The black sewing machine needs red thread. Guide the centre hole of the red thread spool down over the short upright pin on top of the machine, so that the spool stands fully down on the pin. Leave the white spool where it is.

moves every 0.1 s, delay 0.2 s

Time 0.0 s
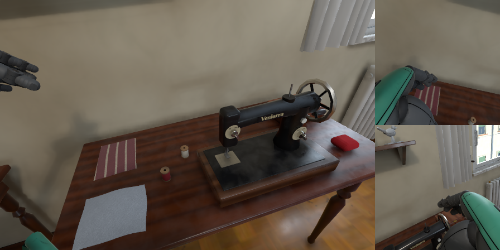C535 R578498299444562555554477581096t515488623i521606624m504606625r487607622l472604602e617545211 L432517320558568545564497423096t515512623i521394624m504394625r487393622l472396602e378542233

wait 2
Li501500500r500511501l500502501
Li502500500m501500500r500542494l502524507
Lm502500500r502564467l506554496
Li502500500r503553448l507562468
Lr502525452l504540454
hold
Ll501500485
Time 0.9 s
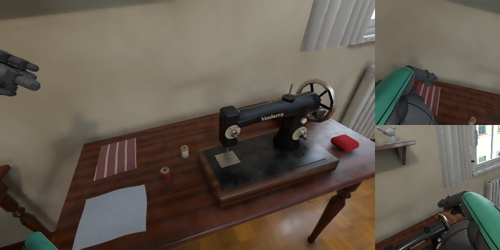C535 R578498299444562555554477581096t515488623i521606624m504606625r487607622l472604602e617545211 L432517320558568545564497423096t515512623i523395624m506394625r489456593l477448599e378542233

Li500502501r500500497l501500494
L502502509500500501500t500494501i500509501m500506500l501500496e498498511
L504505522499501502500t500489501i500514501m500512500e496492520
L508512534499501503500t500489501i500512500m500512500e496486522
L512520540498501505500t500488500i500508499m500512500e496482523
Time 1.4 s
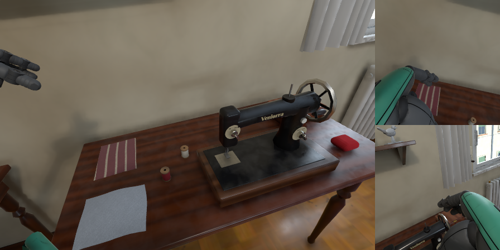C535 R578498299444562555554477581096t515488623i521606624m504606625r487607622l472604602e617545211 L433517321558568545564497423096t515511623i524398625m506395625r490460566l479461561e377542235

L516523543498502506500t500494500i500504500m500505500e497481531
L519522545498502507500t500495500m500505500
L522522546497502508500t500495500i500503500
L523524545497502509500t500491500i500505500m500504500r500500498l500500498
L523530539497503509500t500499500i500499500m500501500r500500501l501500500
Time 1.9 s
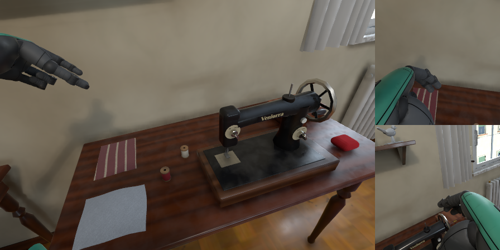C535 R578498299444562555554477581096t515488623i521606624m504606625r487607622l472604602e616545211 L439526342553575540561499421070t515496624i524412625m506410625r490460566l479461560e375533251

L522538529498502508500t500502500i500498500r500500501l501500500
L519546517498502507500l500500501
L516550506498502506500
L513552498499501505500
L511553494499501504500
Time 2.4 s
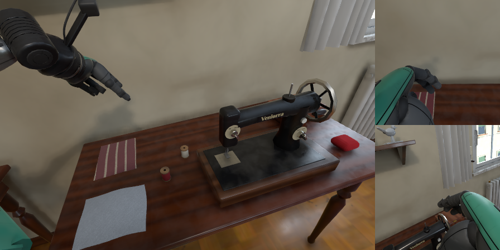C535 R578498299444562555555477581096t515488623i521606624m504606625r487607622l472604602e616545211 L450545359542585533557503418066t515494624i524412625m506412625r490460566l479461559e379528272

L509554491499501503500e501503504
L508553489499501502500
L508551487499501502500
L508551486499500503500
L507547488499500503500
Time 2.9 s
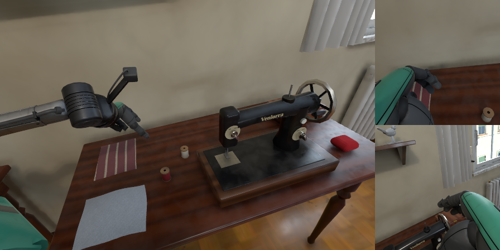C535 R578499299444562555554477581096t515488623i521606624m504606625r487607622l472604602e617545211 L456574357537588530555505416067t515494624i524412625m506412625r490460566l478461560e380529275

L506542490499501502500
L505536492499501502500
L505531494
L504520497499500501500
L502508499
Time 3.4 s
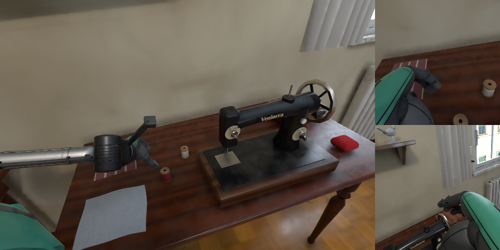C535 R578499299444562555554477581096t515488623i521606624m504606625r487607622l472604602e617545211 L459598351533590528553506416067t515494624i524412625m506412625r490460566l478461560e383532282

hold
hold
hold
L500502501t500499500i500501500m500501500
L502512503t500494500i500505500m500505500
L505523505
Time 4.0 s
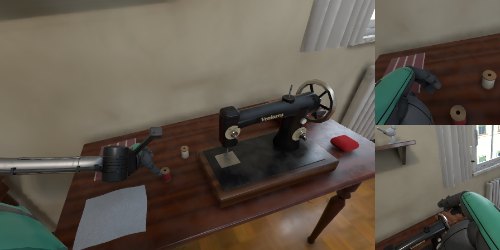C535 R578499299444562555554477581096t515488623i521606624m504606625r487607622l472604602e617545211 L460604350532591527553506415067t515494624i524412625m506412625r490460566l478461560e384534285

L508527506t500495500i500505500m500505500
L509527507t500499500i500501500m501500500
L508523506t500491499i500505500m500505499r500500499l501500499
L506519505t500499500i500502500m500502500r501500500l501500500
L505513504501500500500t500493500i500504500m500504500r500500499l500500499
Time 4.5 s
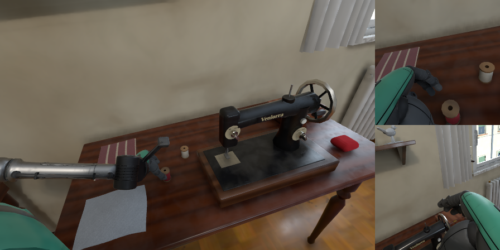C535 R578499299444562555554477581096t515488623i521606624m504606625r487607622l472604602e617545211 L463615353532591527553506415056t515489624i524417625m506417625r490460566l478461560e388539291

L503509503t500502500i500501500m500500501r500500501l500500501
L501505501t500501500
Li500499500
hold
Ll500500499
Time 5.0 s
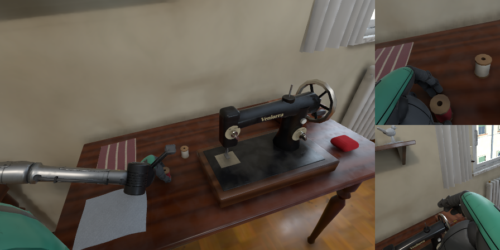C535 R578499299444562555554477581096t515488623i521606624m504606625r487607622l472604602e617545211 L466622355532591527553507415049t515485624i524421625m506420626r490460566l479461560e391544295

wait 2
Lt500495500i500505500m500506499
hold
Li500505500
Lt500496500i500505500m500505500
Lt500496500i500505500
Li500505500m500504500
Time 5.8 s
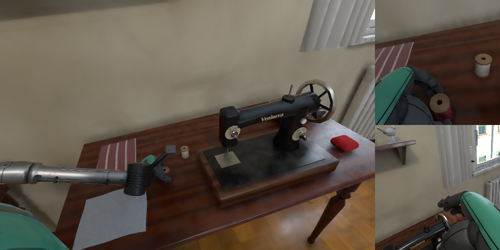C535 R578499299444562555554477581096t515488623i521606624m504606625r487607622l472604602e617545211 L466622355532591527553507415041t515482624i524425625m506425625r490460567l478461559e391544295

Lt500496500i500505500m500504500
Lt500496500i500505500m500504500
Lt500496500i500505500m500504500
Lt500496500i500505500m500504500
Lt500501500i500501500m500504500
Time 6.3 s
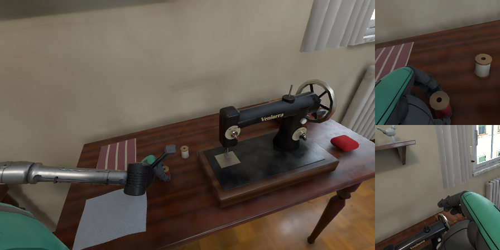C535 R578499299444562555554477581096t515488623i521606624m504606625r487607622l472604602e617545211 L466621355532591527553507415029t515477624i524432625m506431625r490460567l478461559e391544295

Lm500504500
Lm500505500
Lt500498500i500502500m501500500
Lt500492499i500504499m500500499r500500499
Lt500491498m500500499r500500497l501500497
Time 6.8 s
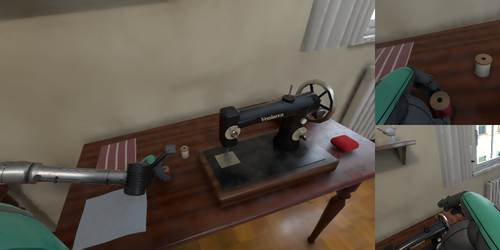C535 R578499299444562555554477581096t515488623i521606624m504606625r487607622l472604602e617545211 L466621355532591527553507415026t515477624i524434626m506437625r490460567l478461559e391544295

Lm500502499
Lt501492499i499505499m500503500r500500497
Lt502492499i499507499m500504499r500500497l501499497
Lt502490498i498507498r500500497
Lm500504498r500500497
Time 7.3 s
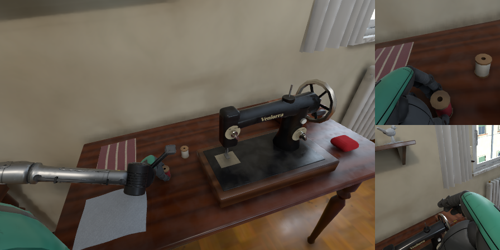C535 R578499299444562555554477581096t515488623i521606624m504606625r487607622l472604602e617545211 L466622355532591527553507415023t514474624i524434626m506437625r490460564l479461557e391544295

L501494500t501489498i499507498r500500497l500500498
L502482500i499507498l500500498
L504470500t501489497r500499497l500500498
R500499499 L507461501500502500500t502488497l500499498
L510455502500503501500m500504498
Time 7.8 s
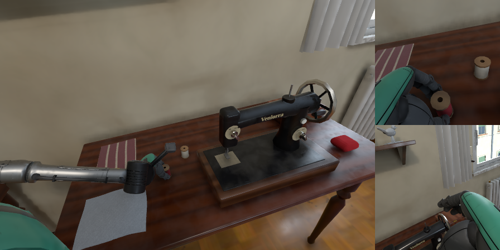C535 R578499299444562555554477581096t515488623i521606624m504606625r487607622l472604602e617545211 L466618355532591527553507415023t515474625i524435625m506438625r490460559l479460553e390543294

L513451502500505501500i499508498r499499499
L515448502499506500500m499505498l500499499
L516447502499507500500t501486497r500499499
L518448502500507500500r500498499
L519449503500508500500i498509497
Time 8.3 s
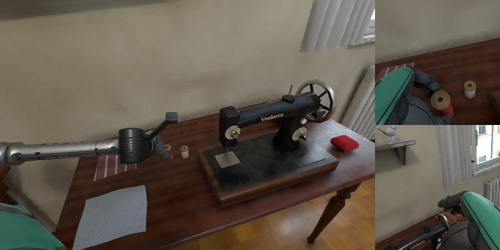C535 R578499299444562555554477581096t515488623i521606624m504606625r487607622l472604602e617545211 L472594356533591525548507412023t515474624i524435625m506438624r490459557l479459551e389538292

L522450504500508500500
L525450505500509500500
L528452505500510500500e521499523
L531455506500510500500e524497525
L536459507500510500500
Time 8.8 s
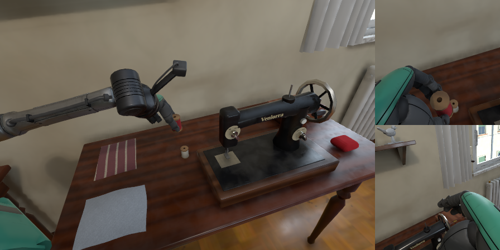C535 R578499299444562555554477581096t515488623i521606624m504606625r487607622l472604602e617545211 L483567357536591519534506406022t515474624i524435625m506438624r490457556l478458551e393537298

L540464508500510500500
L545470508500511500500
L548476509500510499500
L551483510500510499500
L553489510500509500500e544493518
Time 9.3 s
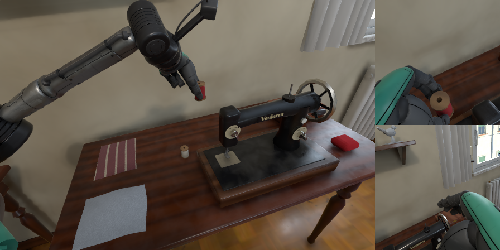C535 R578498299444562555554477581096t515488623i521606624m504606625r487607622l472604602e617545211 L503546361539591511516505401022t515474624i524435625m506438624r490457556l478458551e410536313

L554494510501508500500e545494515
L554498510501507499500e544497511
L552503510501506499500
L549503510501505499500
L544505509501504499500
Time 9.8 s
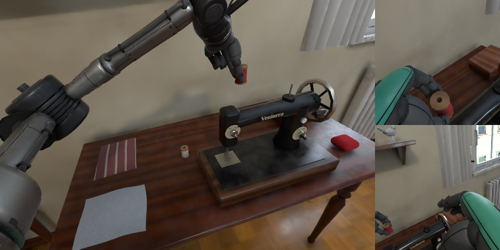C535 R578498299444562555554477581096t515488623i521606624m504606625r487607622l472604602e616545211 L531541366540592504499505400022t515474624i524435625m506438624r490457556l478458551e435533322

L538504508500503499500
L532504507
L526504506501501499500
L518503504
hold
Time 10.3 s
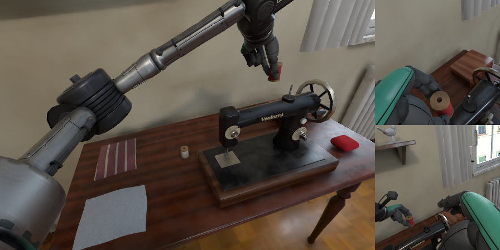C535 R578499299444562555554477581096t515488623i521606624m504606625r487607622l472604602e616545211 L553543370540592500492504400022t515474624i524435625m506438624r490457556l478458551e455532323

L501500501
hold
hold
hold
L509501502500500501500
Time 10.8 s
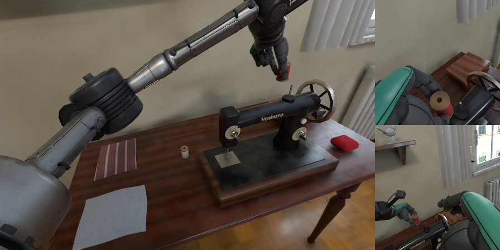C535 R578499299444562555554477581096t515488623i521606624m504606625r487607622l472604602e617545211 L558544371541591501491505401022t515474624i524435625m506438624r490457556l478458551e460532323

L518502504500500502500
L522504503500500502500
L518505503500500502500
L512506502500500502500
L507506501500500502500
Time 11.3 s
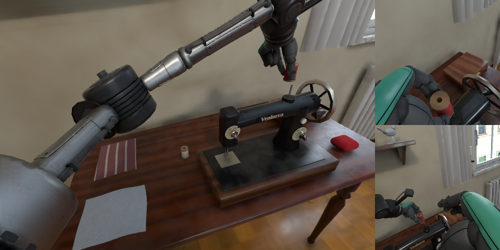C535 R578499299444562555554477581096t515488623i521606624m504606625r487607622l472604602e616545211 L565545373539592501491504401022t515474624i524435625m506438624r490457556l478458551e466531321

L503505500
hold
L500501500
hold
hold
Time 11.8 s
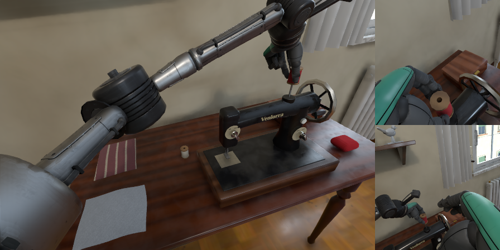C535 R578499299444562555554477581096t515488623i521606624m504606625r487607622l472604602e616545211 L568548373536593500491504401022t515474624i524435625m506438624r490457556l478458551e471531320

hold
hold
hold
L499498500
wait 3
L500501499
L500502499
L500503500e498498501
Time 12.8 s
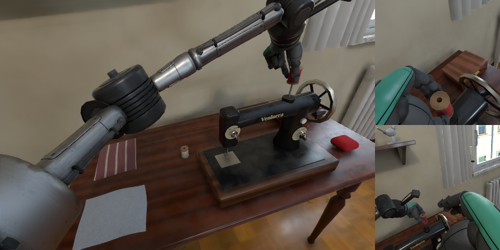C535 R578499299444562555554477581096t515488623i521606624m504606625r487607622l472604602e616545211 L567548374536593501491504401022t515474624i524435625m506438624r490457556l478458551e471531320

L500504500t501485496i499509498m501504499
L499505500
L500504500
L500503500
L500501499
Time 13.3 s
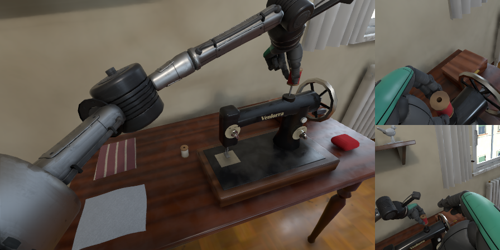C535 R578498298444562555554477581096t515488623i521606624m504606625r487607622l472604602e616545211 L567549373536593501491504401022t514474624i524435626m506438625r490457556l478458551e470531320

hold
hold
L500505500
L499510500
L499513500t503486496
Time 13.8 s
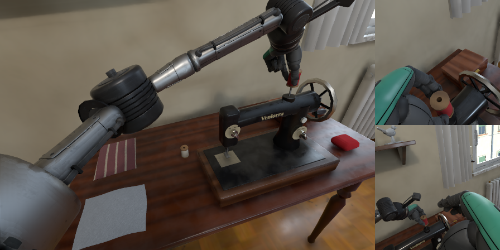C535 R578498298444562555554477581096t515488623i521606624m504606625r487607622l472604602e616545211 L567550373536593501491504401022t514474624i524435626m507437625r490457556l478458551e470531320

L500513500
L500513500
L500510499
L500506499
L499504500
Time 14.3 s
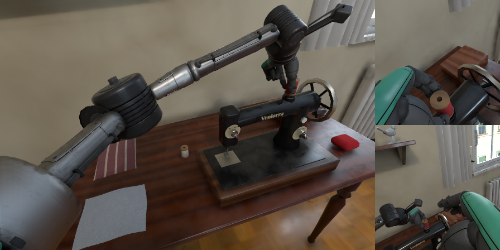C535 R578498298444562555554477581096t515488623i521606624m504606625r487607622l472604602e616545211 L567557373536593501491504401022t515474624i524435626m507438625r490457556l478458551e469535321

L499502500
hold
hold
Lt502490498i498508498m500504499
Lt500496499i499503499m500501499
Lt500501500i500499500m500499500
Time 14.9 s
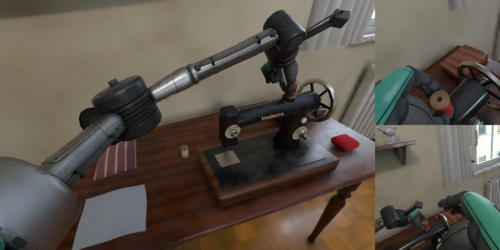C535 R578498298444562555554477581096t515488623i521606624m504606625r487607622l472604602e616545211 L567558373536593501491504401022t515474624i524435626m507438625r490457556l478458551e468536321

Lt500501500m500498500
L500500500t500501500i500498500m500497500
Lt500502500i500497500m500497500
Lt500505500i500493500m500493500r500501501l500501501
Lt500511500i500489500m500487501r500500503l501503503
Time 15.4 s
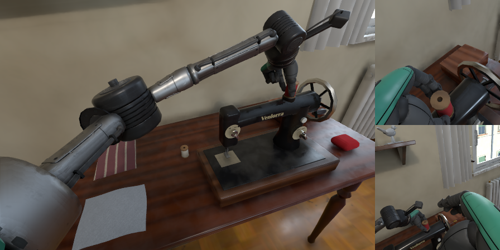C535 R578498298444562555554477581096t515488623i521606624m504606625r487607622l472604602e616545211 L567559373536593501491504401026t515476624i524433626m507435625r490457556l478458551e468536321

Lt500511500i500489499m500487500r500501504l500501504
Lt500507500r500500505l500501503
Lt500502500i500497500r500502505l500500506
Lr500500504
L499498500r500500502
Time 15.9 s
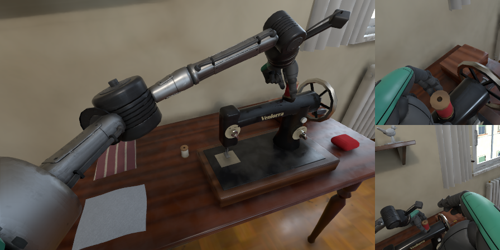C535 R578498298444562555554477581096t515488623i521606624m504606625r487607622l472604602e616545211 L567559373536593501491504401051t515487624i524420625m507421625r490458561l478460554e469536321

L496490499r500500502
L491481498
L486474496
L482470493r500501501
L476468488e478486503
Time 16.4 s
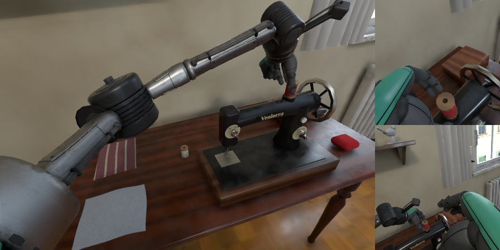C535 R578498298444562555554477581096t515488623i521606624m504606625r487607622l472604602e616545211 L565554373536593501491504400051t515487624i524420626m507420625r490459565l478461559e467535321

L472470483
L470474480
L471482479
L475487480
L479491482
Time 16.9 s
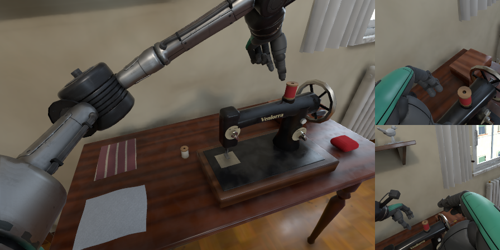C535 R578499299444562555554477581096t515488623i521606624m504606625r487607622l472604602e617545211 L552539365537593501491505401051t515487624i524420626m507420625r490460566l478461559e456530323

L487495488
hold
hold
L500500501500500501500
L500500500
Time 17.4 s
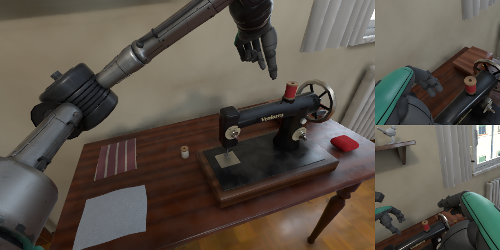C535 R578499299444562555554477581096t515488623i521606624m504606625r487607622l472604602e617545211 L544536359537593501491504401051t515487624i524420626m507420625r490460566l478461559e448530323

hold
hold
hold
hold
hold
